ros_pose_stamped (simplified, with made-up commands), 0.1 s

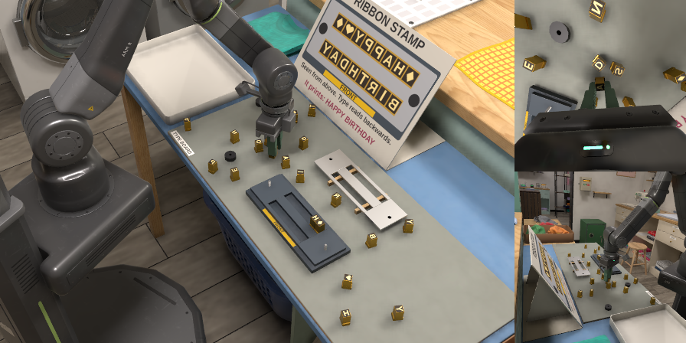R 432 -278 39, 0 0 -100, 99 14 0, 15. Base. Camera -471 -849 1072, 57 39 -72, 56 -83 -1
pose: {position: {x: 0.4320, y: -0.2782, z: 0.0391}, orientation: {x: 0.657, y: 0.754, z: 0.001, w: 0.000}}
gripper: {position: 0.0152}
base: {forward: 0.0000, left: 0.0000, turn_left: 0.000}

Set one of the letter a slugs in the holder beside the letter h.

pose: {position: {x: 0.4311, y: -0.2780, z: 0.0486}, orientation: {x: 0.655, y: 0.756, z: 0.001, w: 0.000}}
gripper: {position: 0.0002}
base: {forward: 0.0000, left: 0.0002, turn_left: 0.000}
